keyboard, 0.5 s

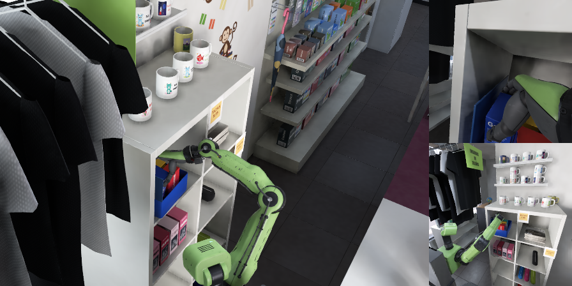R -108 1233 1418, -48 82 -31, -86 -37 36, 75, tips 15 0 124, 20 91 125, 4 89 126, -13 86 122. Camera 2550, 5 60 80, 100 -9 0

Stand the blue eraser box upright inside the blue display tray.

> a13 f39 w5 k3 l7 x15
